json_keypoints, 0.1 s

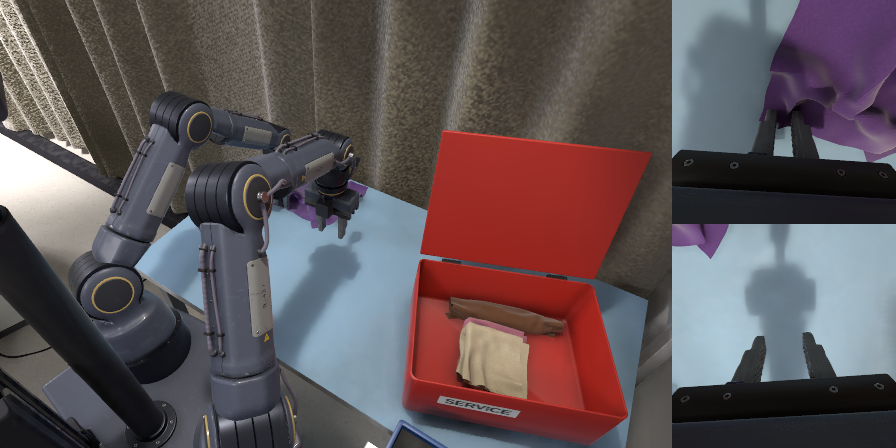R 491 14 148, 0 0 -100, 22 -98 0, 41. L 576 280 14, 1 0 -100, 34 -94 0, 16. Base. Camera -22 -437 868, 53 45 -72, 65 -76 0
{"right": {"points": [491.6, 13.6, 267.9, 484.7, 43.3, 148.0, 498.1, -15.8, 147.8]}, "left": {"points": [575.3, 279.9, 133.7, 582.5, 262.8, 13.8, 570.2, 296.5, 13.6]}, "base": [0.0, 0.0, 0.000]}

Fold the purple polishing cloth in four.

{"right": {"points": [491.5, 13.6, 268.0, 484.6, 43.3, 148.0, 498.0, -15.7, 147.9]}, "left": {"points": [574.8, 279.5, 129.7, 580.8, 264.6, 9.6, 569.5, 295.5, 9.7]}}
